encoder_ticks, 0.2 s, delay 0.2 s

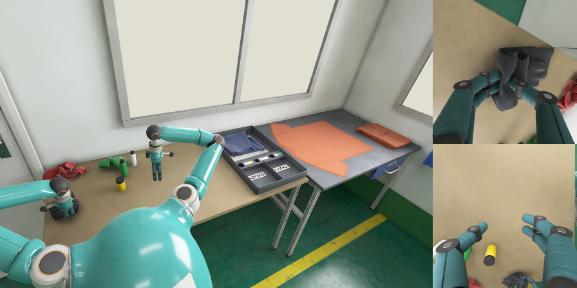R joints 127 93 -59 128 122 -103 -82, 370 -241 952, -1 0 -100, -89 46 1, 59, tips 0 -39 145, 12 37 147, -12 38 147. L joints 146 73 -106 129 -98 70 93, 494 161 829, 37 4 -93, 92 9 37, 9, tips 0 13 143, 12 -12 145, -12 -14 145. Torso joints 301. Base. Camera -448 132 1727, 62 -56 -55, -63 -77 8
3496,3104,1382,3508,3435,871,1120,59,0,-39,145,12,37,147,-12,38,147,3704,2883,840,3521,936,2848,3105,9,0,13,143,12,-12,145,-12,-14,145,301,0,0,2048

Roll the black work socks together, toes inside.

3496,3103,1382,3507,3435,871,1119,60,0,-39,145,12,38,147,-12,38,147,3699,2881,839,3513,933,2845,3100,0,0,6,141,12,-7,143,-12,-8,144,301,0,0,2048
